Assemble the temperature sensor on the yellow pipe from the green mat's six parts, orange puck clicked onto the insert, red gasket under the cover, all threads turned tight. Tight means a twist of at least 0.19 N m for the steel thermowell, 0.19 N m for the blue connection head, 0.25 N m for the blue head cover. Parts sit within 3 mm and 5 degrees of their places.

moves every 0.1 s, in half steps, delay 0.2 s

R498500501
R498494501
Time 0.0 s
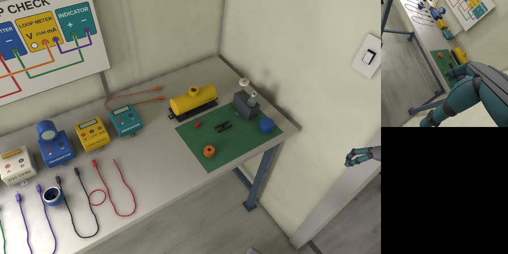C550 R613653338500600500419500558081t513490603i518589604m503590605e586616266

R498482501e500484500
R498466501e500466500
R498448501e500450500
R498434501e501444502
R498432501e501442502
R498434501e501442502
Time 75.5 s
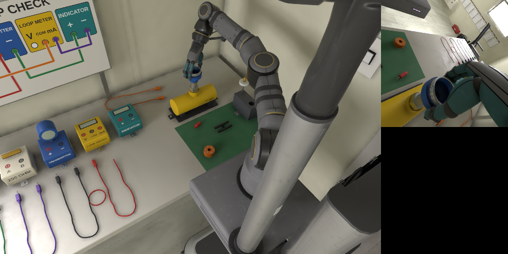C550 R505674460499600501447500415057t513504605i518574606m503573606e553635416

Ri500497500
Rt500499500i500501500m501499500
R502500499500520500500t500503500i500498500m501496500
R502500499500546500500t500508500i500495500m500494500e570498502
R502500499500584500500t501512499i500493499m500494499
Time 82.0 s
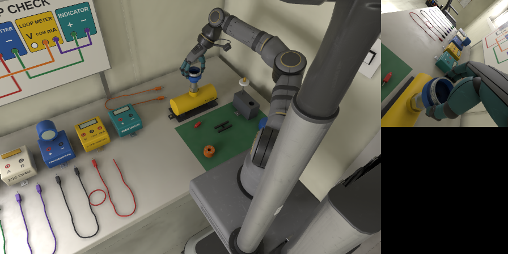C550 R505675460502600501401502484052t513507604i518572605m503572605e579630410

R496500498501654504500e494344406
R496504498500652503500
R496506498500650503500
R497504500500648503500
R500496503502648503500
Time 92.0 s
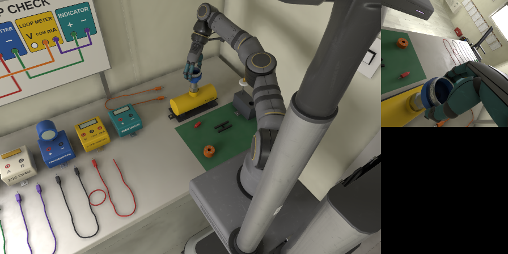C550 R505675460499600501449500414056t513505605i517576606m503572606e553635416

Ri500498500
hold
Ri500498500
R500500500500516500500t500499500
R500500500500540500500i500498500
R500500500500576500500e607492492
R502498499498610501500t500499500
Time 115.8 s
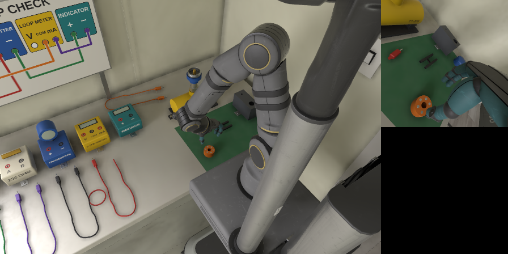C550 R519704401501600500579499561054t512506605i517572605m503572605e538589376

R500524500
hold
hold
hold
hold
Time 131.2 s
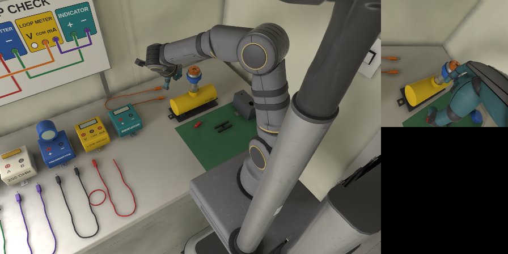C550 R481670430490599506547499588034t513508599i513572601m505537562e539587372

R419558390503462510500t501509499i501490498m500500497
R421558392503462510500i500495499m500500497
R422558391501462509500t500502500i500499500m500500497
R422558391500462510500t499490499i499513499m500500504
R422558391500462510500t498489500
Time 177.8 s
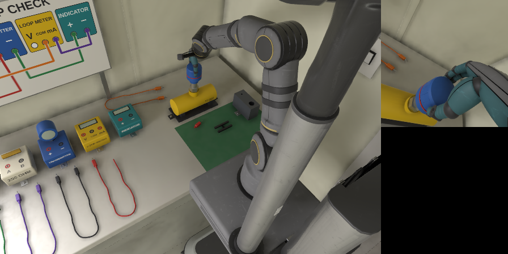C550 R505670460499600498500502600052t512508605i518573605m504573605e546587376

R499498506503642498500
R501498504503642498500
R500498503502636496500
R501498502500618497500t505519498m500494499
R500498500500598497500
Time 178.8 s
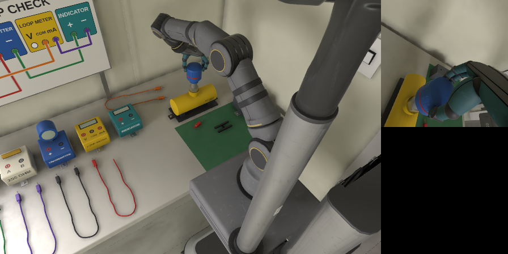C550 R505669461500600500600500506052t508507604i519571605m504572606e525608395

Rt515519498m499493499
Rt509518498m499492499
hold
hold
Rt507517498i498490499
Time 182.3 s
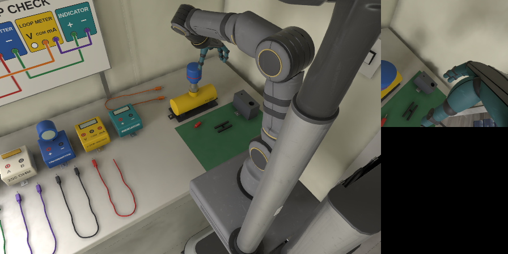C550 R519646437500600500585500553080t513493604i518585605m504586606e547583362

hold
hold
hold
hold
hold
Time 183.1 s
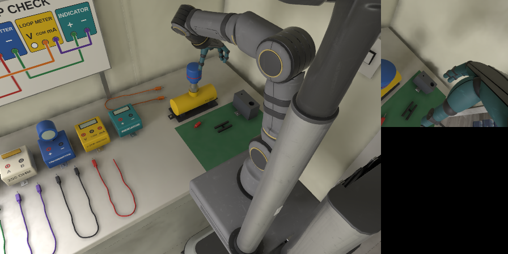C550 R519646437500600500585500553080t513493604i518585605m504586606e547583362

done
